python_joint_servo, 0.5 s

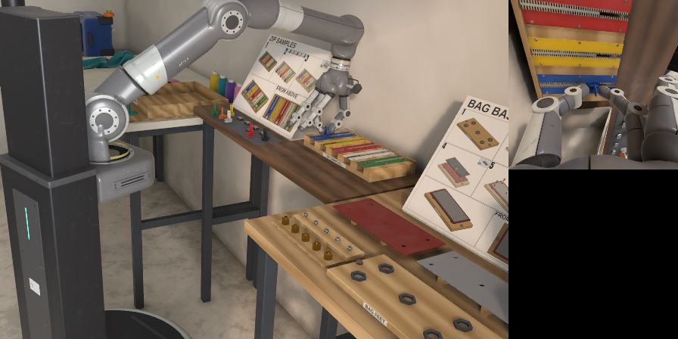R joints 31 47 14 58 -41 102 149, 660 -278 917, -12 5 -99, -93 35 13, 15, tips 0 -20 175, 30 114 166, 0 19 178, -30 112 168. Torso joints 620. Camera -727 -1152 1406, 72 59 -37, 65 -76 5
arm.servo_j([0.548, 0.814, 0.236, 1.007, -0.723, 1.773, 2.607])
arm.gripper.move(0.015)
arm.move_thumb(0.000, -0.020, 0.175)
arm.move_index(0.030, 0.114, 0.166)
arm.move_middle(0.000, 0.019, 0.178)
arm.move_ring(-0.030, 0.112, 0.168)
torso.move(0.620)

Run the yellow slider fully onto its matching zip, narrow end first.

arm.servo_j([0.531, 0.714, 0.260, 1.045, -0.753, 1.856, 2.599])
arm.gripper.move(0.016)
arm.move_thumb(0.000, -0.021, 0.176)
arm.move_index(0.030, 0.121, 0.161)
arm.move_ring(-0.030, 0.119, 0.162)
torso.move(0.619)
